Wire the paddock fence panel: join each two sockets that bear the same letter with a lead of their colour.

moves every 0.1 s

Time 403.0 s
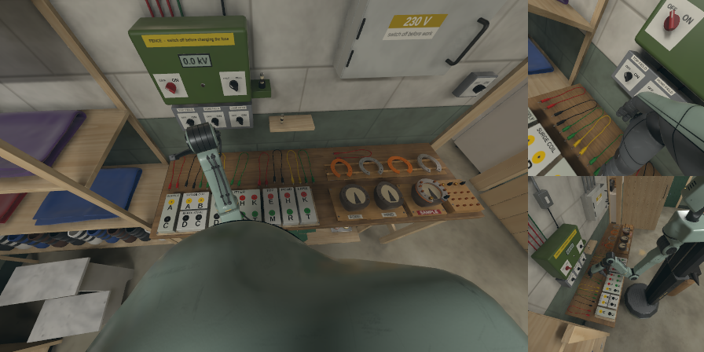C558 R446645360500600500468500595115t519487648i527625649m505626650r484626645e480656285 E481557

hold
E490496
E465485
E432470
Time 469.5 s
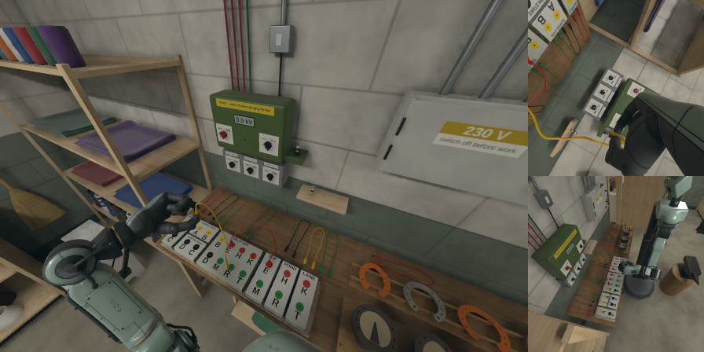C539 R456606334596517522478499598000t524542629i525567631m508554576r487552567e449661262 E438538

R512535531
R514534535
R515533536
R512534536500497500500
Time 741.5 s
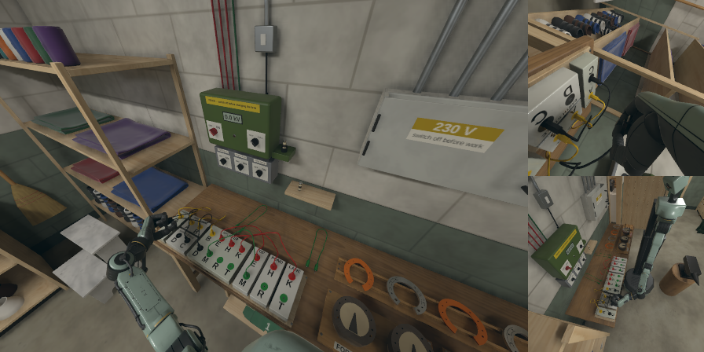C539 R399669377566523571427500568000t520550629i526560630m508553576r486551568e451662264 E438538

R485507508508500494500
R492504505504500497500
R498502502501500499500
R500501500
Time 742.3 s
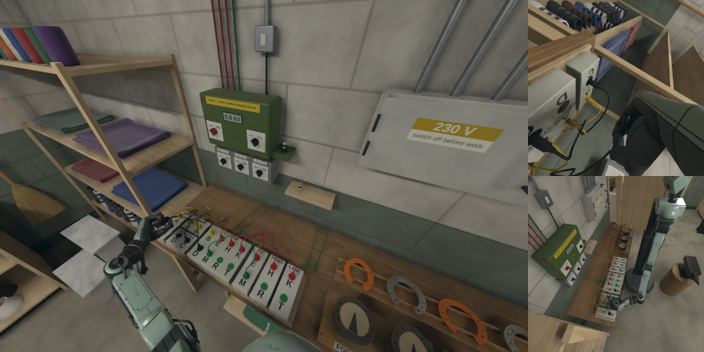C539 R394671379568514572427499568000t519550629i526560631m508554576r486551568e447659265 E438538

R505500497
R511500494499500501500
R519500489
R527499485499500501500
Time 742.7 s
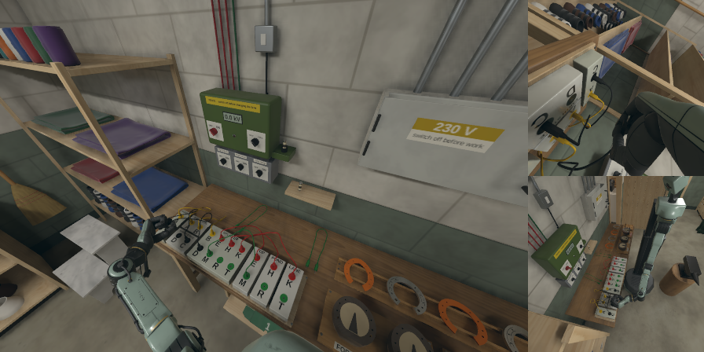C539 R401671375567515572427499568000t519550629i526560631m508554576r486551568e451662262 E438538

R534500481498501501500
R539500478498501502500
R541500477498501502500t503499500i500502500m500499505r500499504
R541500477498501501500m500499508r500498507
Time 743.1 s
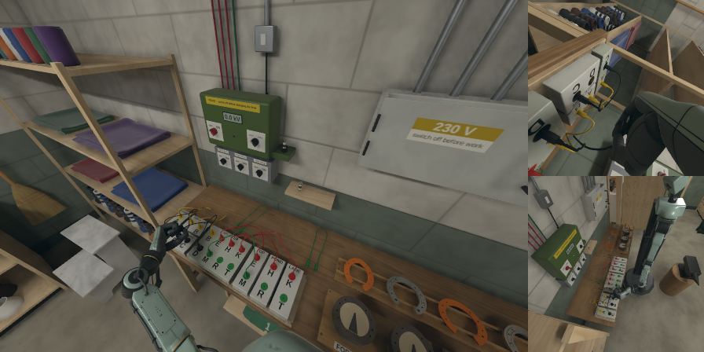C539 R418671366567520572427499568000t519550628i526560630m508553579r486550570e466670252 E438538

R541500477498501501500m500499509r500498508
R541501477498501502500t504510495i501493495
R541500477498501502500t505513493i502490493m500500501r500500501
R541500478498501502500t505511494i502491494m500501498r500500498
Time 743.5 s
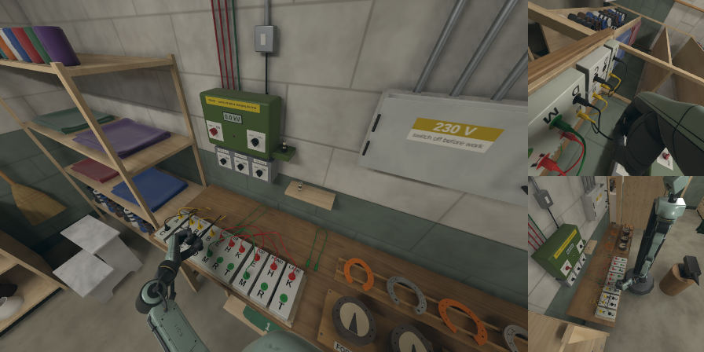C539 R436672355566525571427499568000t519551628i525561630m508552585r486549576e481674241 E438538

R539503480497501503500t504505497i501496497
R538505481495501504500t504504498i501497498m500500499r500500499
R535508484493501505500t504505497i501496497m500500501
R532512488492500507500t504506497i501495497
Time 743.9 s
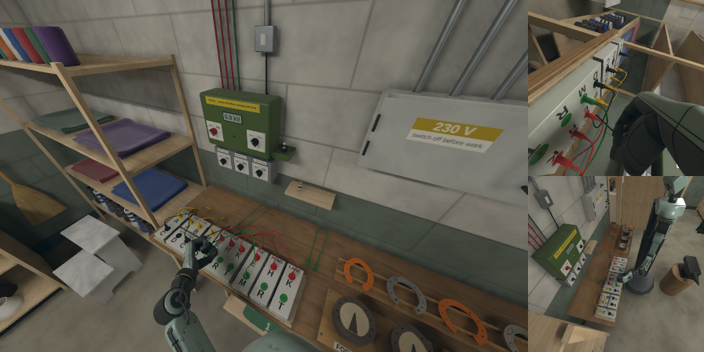C539 R452675347564536568427500568000t519550628i526561630m508553584r487549574e494675229 E438538

R529516492491500509500t504508496i501493496
R526518495490501509500t504510495i501492495m500500499
R521519499489501509500t508526481i506474479m500500498r500501499
R516521502489501510500m500500496r500501497
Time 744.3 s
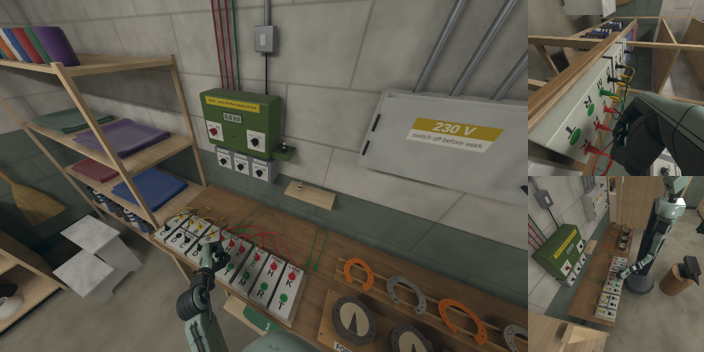C539 R463684345557555561427500568000t519550628i525561630m508553583r486550573e497674222 E438538

R512522505489500510500
R509523506490500510500m500500496r500501497
R505517505493500507500m500500497r500501497
R502507502496500503500m500501497r500501497
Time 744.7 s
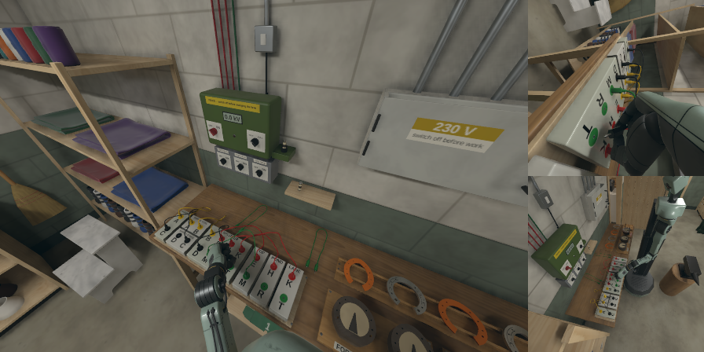C539 R466693347549569553427500568000t518550628i526559631m508553578r486551569e495675223 E438538

Rm500501498
Rm500501498
R500500500r500501499
hold
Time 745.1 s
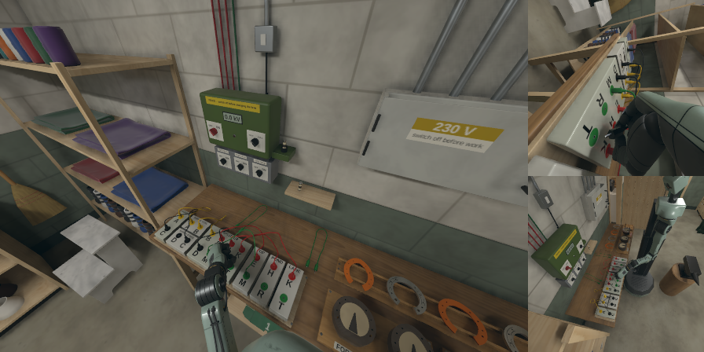C539 R466693347549570552427500568000t516551627i526557629m508554576r486552568e495675224 E438538

Rt511525483i505478481
hold
hold
hold
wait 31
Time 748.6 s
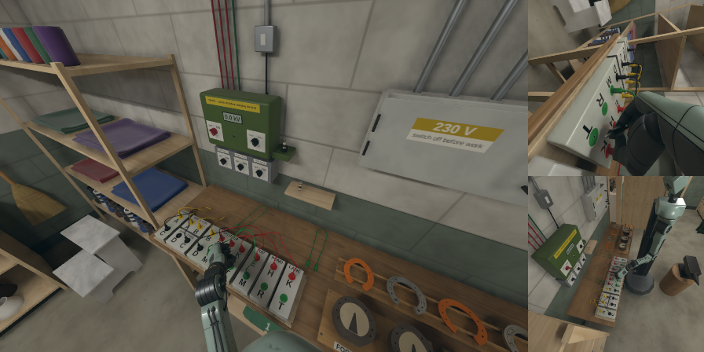C539 R466693347549570552427500568000t516552627i526557629m508554576r486552567e495675224 E438538

hold
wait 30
R500500500500499500500
R500502502498497501500t510520487i504483485m500500501r500499501
R499504504496494503500t507503497i500501495m500499506r500498505
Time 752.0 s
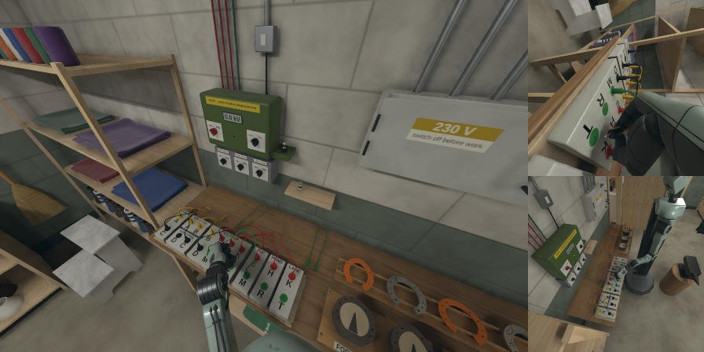C539 R466694348547571552425501566000t516551627i526557629m508554576r486551568e494675224 E438538

R498506507494490505500t506483502i497522501m500498510r500498508
R498507509492486506500t506478501i497524502m500499507r500497511
R498507508492487506500t503479502i497527502m499501509
R499508507494490505500t501489501i497519500m499501508r500499504
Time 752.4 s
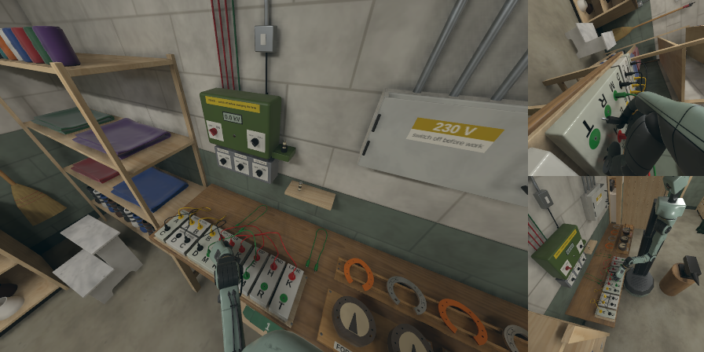C539 R464697351531580551414500551020t521530628i523585630m508553588r487548579e492675229 E438538

R499507504496493503500i498512500m500500508
R500505501i499506500m500500504
R500502500i500501500
Ri500498500m500500499
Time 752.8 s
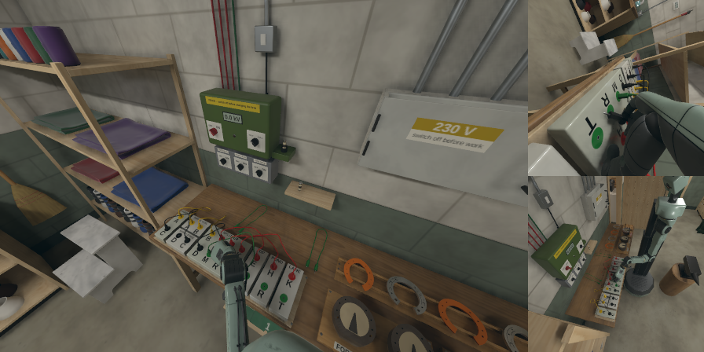C539 R464699352527582551412500547027t522528629i522593630m508553594r487548580e491675231 E438538

Ri500496500
Ri500495500m500499498
Ri500495500m500499498
Ri500495500m500500498
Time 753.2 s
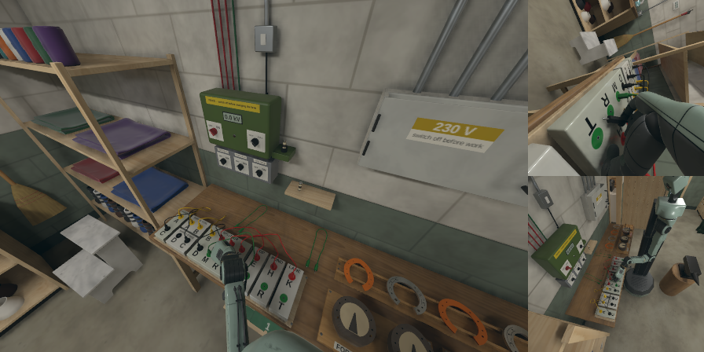C539 R464699352527582551412500547023t522528629i522588630m508552591r487548580e491675231 E438538

Ri500496500m500500498
Ri500497500
Ri500498500
Ri500498500
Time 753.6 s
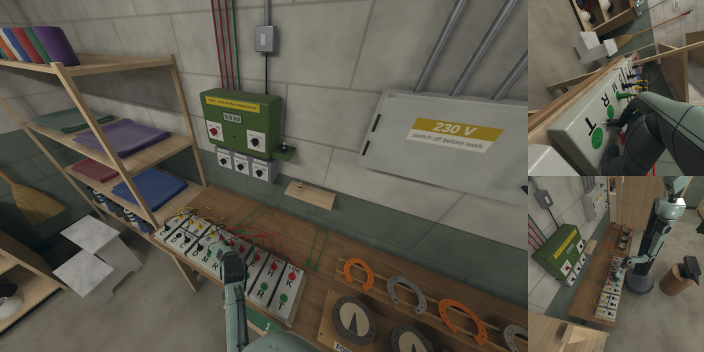C539 R464699352527582551412500547022t522528629i522585631m508552589r487548580e491675231 E438538

Rm500501500
hold
hold
hold
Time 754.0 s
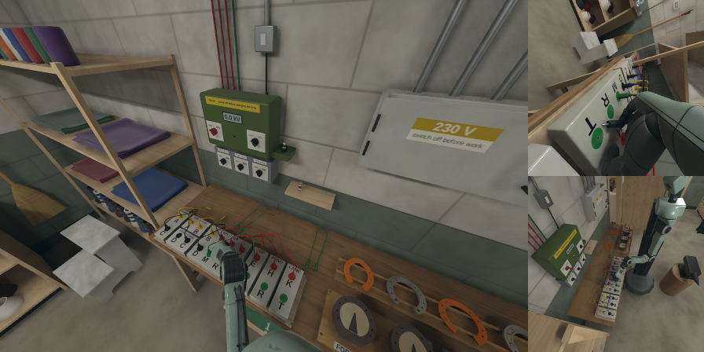C539 R464699352527582551412500547022t522528629i522584631m508553589r487548580e491675231 E438538

R499500500499498501500
R497500500498496501500
R495500500497494501500i500500499
R493500499495492502500
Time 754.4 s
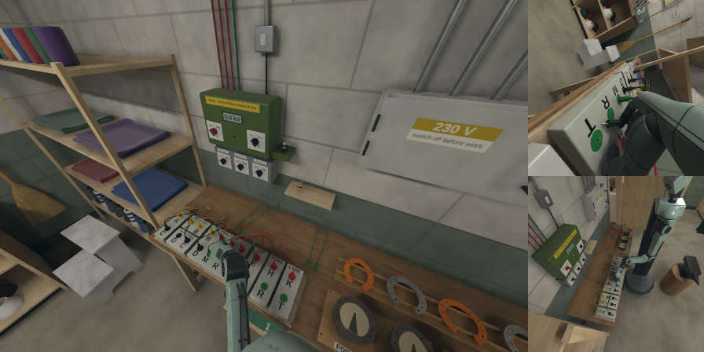C539 R462700351522584549409500540022t522528629i523584630m508553589r487548580e491675233 E438538

R493500499494491502500m500500501
R493500499494490502500i500501500
R495501498493488502500
R497500498492486503500
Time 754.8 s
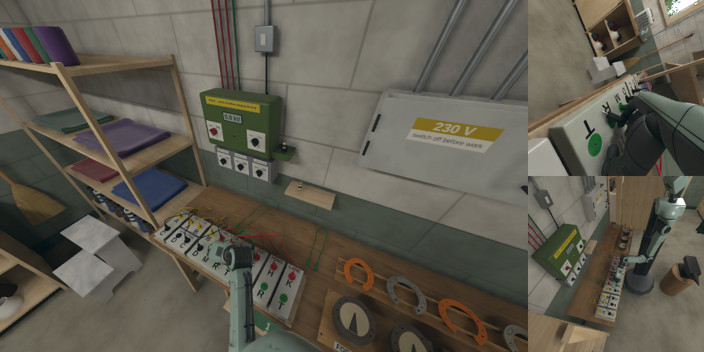C539 R459700350511589544403501524022t522528629i523585630m508552590r487548580e490675241 E438538

R499499497491485503500
R500499497491485503500
R500500497491485503500
R500500496491486503500
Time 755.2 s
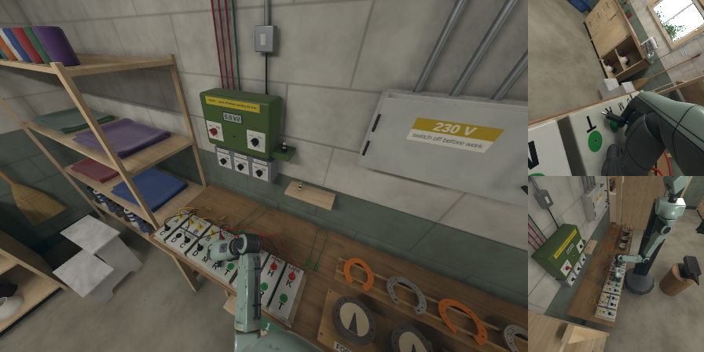C539 R458700348498594533400498501022t522528629i523585630m508552590r487548580e491673252 E438538

R501499497493489502500i499500501
R501499499495493501500
R500500500497497501500
Ri500499500
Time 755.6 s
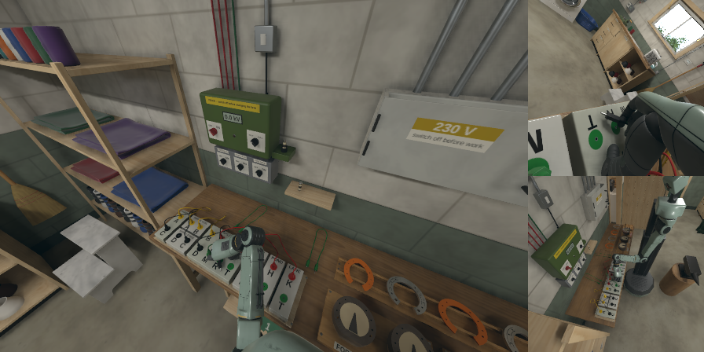C539 R458700348493596526400495491022t522528629i522586631m508552590r487548580e491672258 E438538

hold
hold
Ri500499499
Rt500499500i500500499
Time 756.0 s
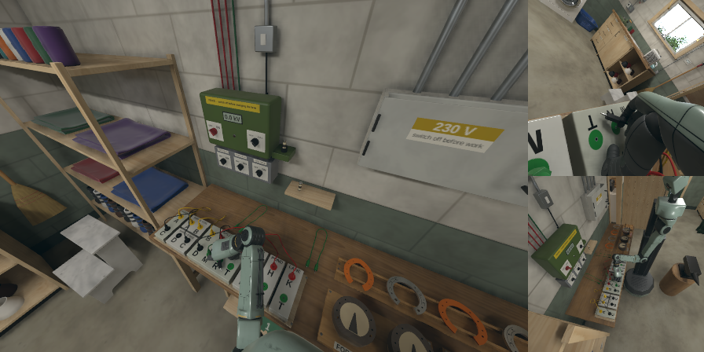C539 R458700348493596526400495492022t522528629i522585631m508552590r487548580e491672258 E438538

R500499500t500495500i499504499
R501498501t498492505i498509505m501500500
R502497503t497490511i497511510
R503497504t497491514i497512515
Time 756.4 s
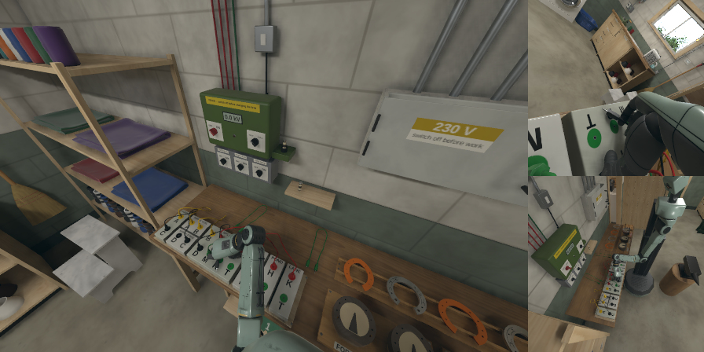C539 R458699348493596526400495492035t520520636i520596639m509553590r487548580e491672259 E438538

R504496505t497495510
R504498506t499492507i500501504m499500500
R504499506t500494502
R504499506t498497500
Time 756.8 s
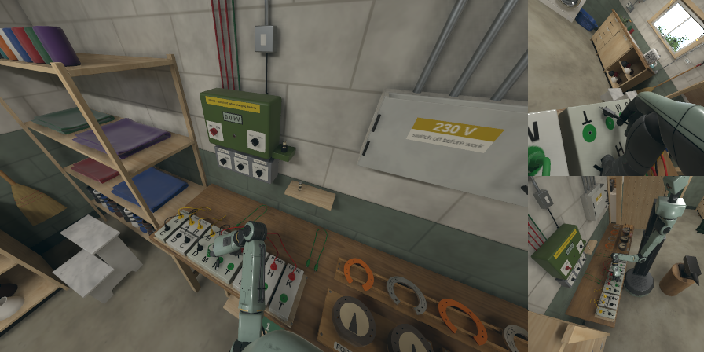C539 R460697351494596526400496492041t519516644i519599646m508552590r487548580e492671262 E438538

R504499504t498498498
R502498502t500499498
Rt502499500
Ri500499500
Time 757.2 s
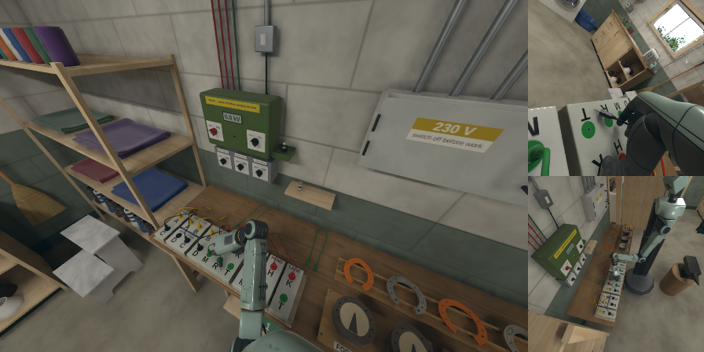C539 R461696352493596526400495492042t518514643i519599645m508552590r487548580e492670263 E438538

Rt501499502
Rt501499501
hold
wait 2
R498500498501500500500t500501498i500499498
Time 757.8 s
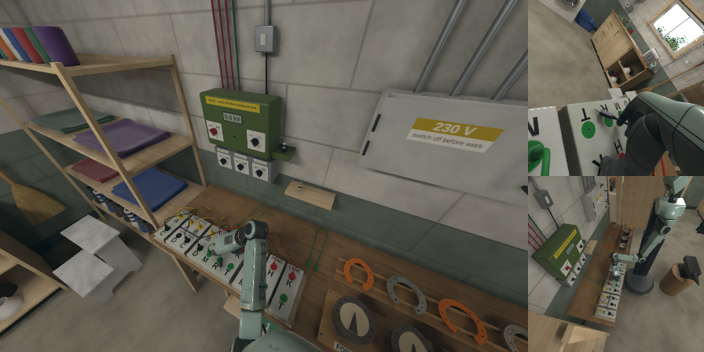C539 R461696351493596526400495492043t520514644i519598645m508552590r487548580e492670263 E438538

R496500496502500500500t501505491i501496492
R493500493504501500500t502508486i502493487
R490500490505502500500t502510488i502492488
R489501488506501500500t502510493i502491493
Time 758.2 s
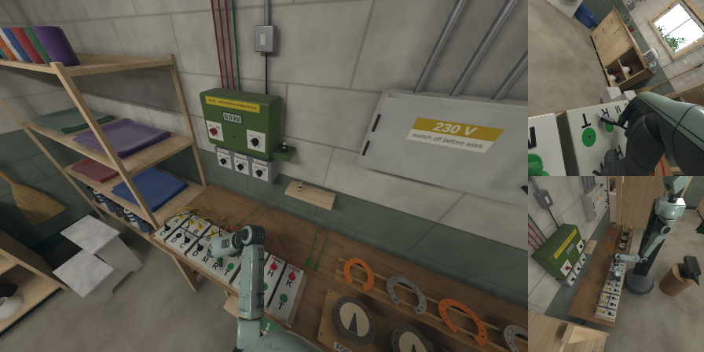C539 R458696349494595531400496493030t521522631i521590633m508552590r487548580e491672257 E438538

R491502489506501500500t501510498i502491498
R494504489506501500500t500501500i500498499m500500499
R496504490506501500500t501508497i502491496m500500497r500501498
R497503492504501500500t500494500i500497500m501500500r500501500
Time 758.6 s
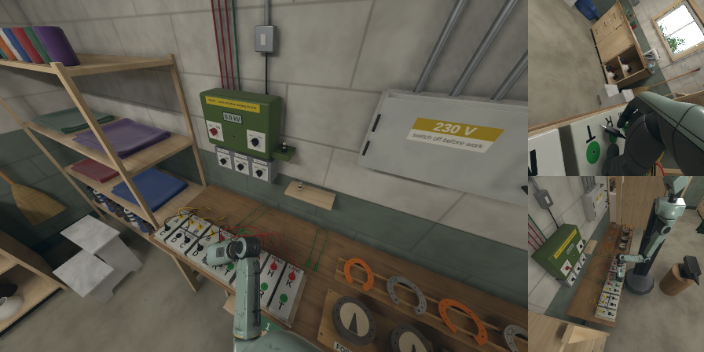C539 R455697344495591540400497494019t522530629i523583629m508553589r486548579e491674247 E438538

R498502494502501500500t500498500m500500501r500500501
Rt499499501
R500500500501500500500t500504500
R500500500i500499500
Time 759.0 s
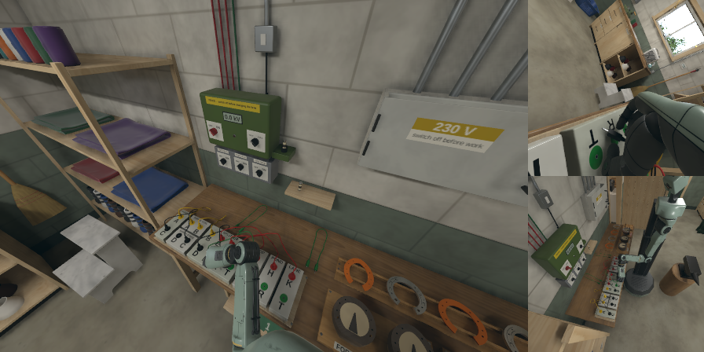C539 R454698343495590543400497495018t522530629i523580631m508552589r487548580e491674244 E438538

Rt501510497i502490496m500500498r500500498
Rt500501500i500500499m500500501r500500499
Ri500502501m500500501r500500501
Rt499497501i499501502m500500501r500500501
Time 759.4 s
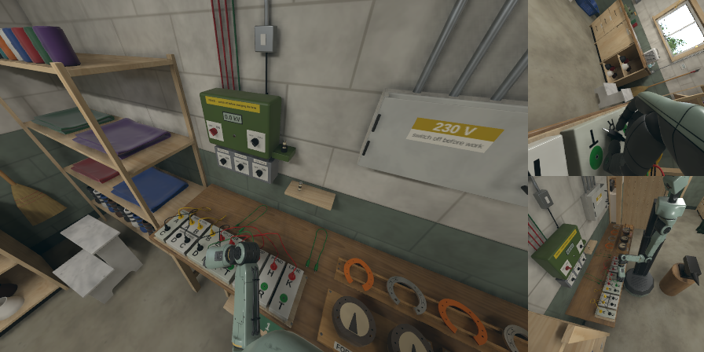C539 R454698343495590543400497495013t522534628i524578629m508552590r487548579e491674244 E438538

Rt500503500i500496501
hold
Rt500504500i500495500
Rt500503500i501495500
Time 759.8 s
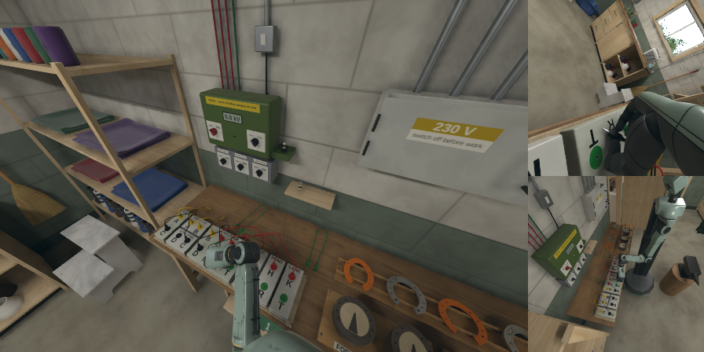C539 R454698343495590543400497495008t522536628i524574631m508552590r487548580e491674244 E438538

Rt500503500i501495500
Rt500503500i501495500
Rt500503500i500495500
Rt500499500i500499500
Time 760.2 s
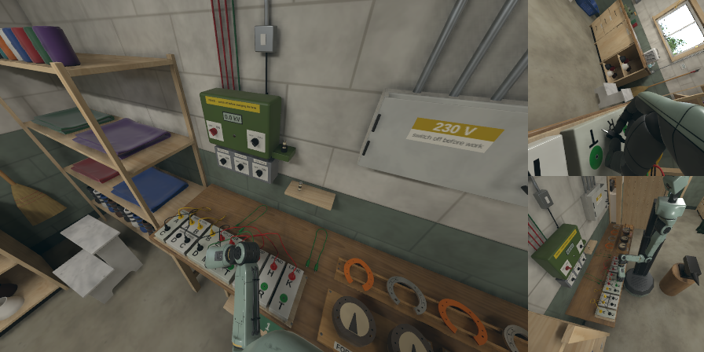C539 R454698343495590543400497495002t522539629i525568631m508552590r487548580e491674244 E438538

Rt501509496i502491495m500500498r500500498
Rt503519489i504482488m500500496r500500496
Rt504527484i505476482
Ri505478484m500500496r500500496
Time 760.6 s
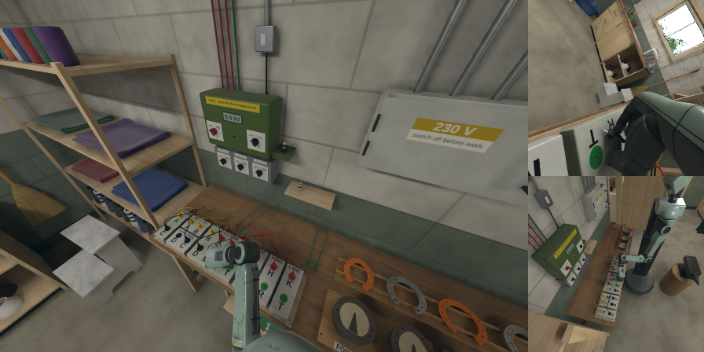C539 R454698343495590543400497495000t523541627i525566630m508552586r487548576e491674244 E438538

R500499500t504527485i506476483m500500496r500500497
R500497500m500500496r500500497
R500493500m500500496r500501497
R500488500i506475482m500500496r500501497
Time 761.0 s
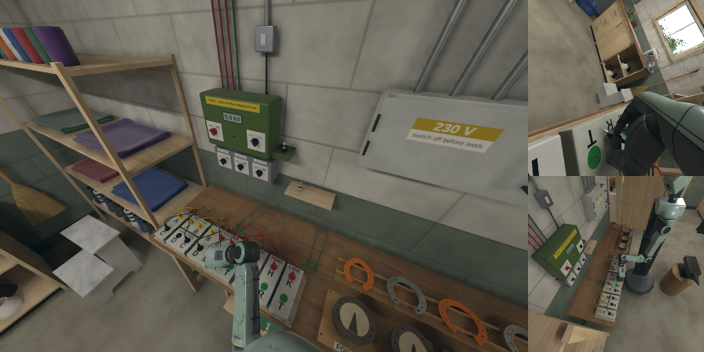C539 R454696343495590543400497495000t523542628i525567631m508553581r487549573e491674245 E438538

R500481500
R498474501501501500500i506475481m500500497r500501497
R492469505503503499500
R484467508506505497500m500501498r500501498
